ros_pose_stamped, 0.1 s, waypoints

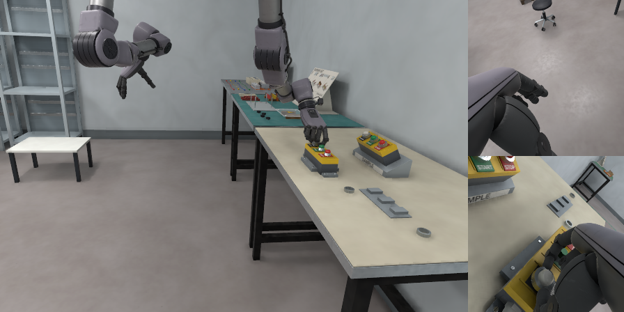R 393 -349 861, 0 0 -100, -74 -67 0, 13, tips 15 26 109, 22 65 110, 5 45 63, -12 42 56, -28 40 51. L 251 345 1023, 40 -8 -92, 49 -82 28, 96, tips 15 12 123, 26 -105 124, 5 -106 125, -16 -106 122, -40 -102 103. Base. Camera -776 -497 1211, 87 36 -34, 39 -92 4
right_pose: {position: {x: 0.3934, y: -0.3489, z: 0.8612}, orientation: {x: 0.914, y: -0.406, z: 0.000, w: 0.001}}
right_gripper: {position: 0.0134}
right_thumb: {thumb_x: 0.0148, thumb_y: 0.0262, thumb_z: 0.1086}
right_index: {index_x: 0.0225, index_y: 0.0647, index_z: 0.1098}
right_middle: {middle_x: 0.0050, middle_y: 0.0445, middle_z: 0.0630}
right_ring: {ring_x: -0.0117, ring_y: 0.0423, ring_z: 0.0561}
right_little: {little_x: -0.0277, little_y: 0.0397, little_z: 0.0508}
left_pose: {position: {x: 0.2510, y: 0.3447, z: 1.0234}, orientation: {x: 0.938, y: 0.280, z: 0.182, w: 0.096}}
left_gripper: {position: 0.0960}
left_thumb: {thumb_x: 0.0150, thumb_y: 0.0120, thumb_z: 0.1231}
left_index: {index_x: 0.0259, index_y: -0.1054, index_z: 0.1244}
left_middle: {middle_x: 0.0050, middle_y: -0.1062, middle_z: 0.1253}
left_ring: {ring_x: -0.0161, ring_y: -0.1064, ring_z: 0.1217}
left_little: {little_x: -0.0397, little_y: -0.1020, little_z: 0.1032}
base: {forward: 0.0000, left: 0.0000, turn_left: 0.000}

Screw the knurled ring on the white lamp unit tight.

right_pose: {position: {x: 0.3925, y: -0.3518, z: 0.8607}, orientation: {x: 0.998, y: -0.068, z: 0.000, w: 0.000}}
right_gripper: {position: 0.0157}
right_thumb: {thumb_x: 0.0148, thumb_y: 0.0252, thumb_z: 0.1086}
right_index: {index_x: 0.0226, index_y: 0.0667, index_z: 0.1103}
right_middle: {middle_x: 0.0050, middle_y: 0.0446, middle_z: 0.0629}
right_ring: {ring_x: -0.0115, ring_y: 0.0415, ring_z: 0.0565}
right_little: {little_x: -0.0274, little_y: 0.0398, little_z: 0.0508}
left_pose: {position: {x: 0.2508, y: 0.3448, z: 1.0234}, orientation: {x: 0.938, y: 0.280, z: 0.182, w: 0.096}}
base: {forward: 0.0000, left: 0.0005, turn_left: 0.000}
